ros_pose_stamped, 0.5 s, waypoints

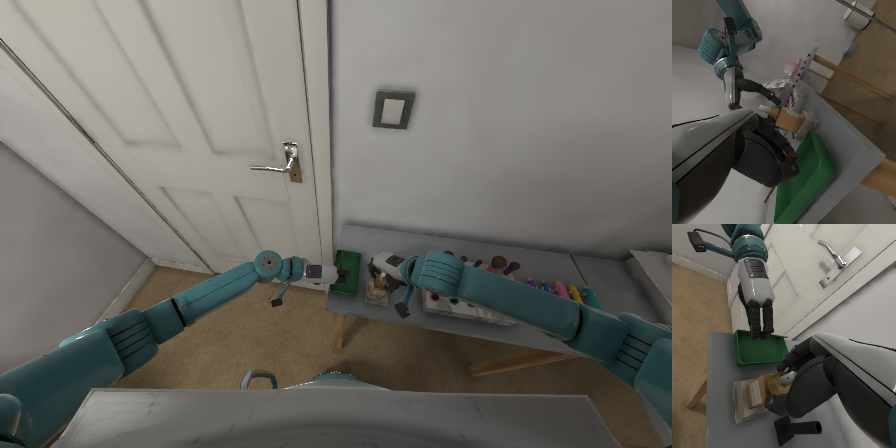R 383 -121 103, 0 -1 -100, 83 56 -1, 37, tips 15 20 124, 22 73 125, 4 71 125. L 412 -3 55, 33 -43 -84, 16 90 -40, 9, tips 15 -33 124, 21 -57 125, 4 -57 125. Base. Camera 119 1 677, 63 1 -78, 1 -100 0
right_pose: {position: {x: 0.3834, y: -0.1212, z: 0.1031}, orientation: {x: 0.467, y: 0.884, z: -0.006, w: 0.004}}
right_gripper: {position: 0.0367}
right_thumb: {thumb_x: 0.0149, thumb_y: 0.0204, thumb_z: 0.1244}
right_index: {index_x: 0.0216, index_y: 0.0729, index_z: 0.1253}
right_middle: {middle_x: 0.0037, middle_y: 0.0712, middle_z: 0.1247}
left_pose: {position: {x: 0.4118, y: -0.0035, z: 0.0555}, orientation: {x: 0.041, y: 0.958, z: -0.218, w: 0.180}}
left_gripper: {position: 0.0094}
left_thumb: {thumb_x: 0.0154, thumb_y: -0.0328, thumb_z: 0.1238}
left_index: {index_x: 0.0212, index_y: -0.0573, index_z: 0.1252}
left_middle: {middle_x: 0.0042, middle_y: -0.0572, middle_z: 0.1253}
base: {forward: 0.0000, left: 0.0000, turn_left: 0.000}

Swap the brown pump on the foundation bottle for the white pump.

right_pose: {position: {x: 0.3854, y: -0.1228, z: 0.1040}, orientation: {x: 0.043, y: 0.999, z: 0.001, w: 0.001}}
right_gripper: {position: 0.0360}
right_thumb: {thumb_x: 0.0153, thumb_y: 0.0207, thumb_z: 0.1244}
right_index: {index_x: 0.0216, index_y: 0.0719, index_z: 0.1253}
right_middle: {middle_x: 0.0037, middle_y: 0.0714, middle_z: 0.1247}
left_pose: {position: {x: 0.4118, y: -0.0034, z: 0.0555}, orientation: {x: 0.040, y: 0.958, z: -0.218, w: 0.180}}
left_gripper: {position: 0.0000}
left_thumb: {thumb_x: 0.0154, thumb_y: -0.0426, thumb_z: 0.1209}
left_index: {index_x: 0.0207, index_y: -0.0516, index_z: 0.1232}
left_middle: {middle_x: 0.0043, middle_y: -0.0536, middle_z: 0.1236}
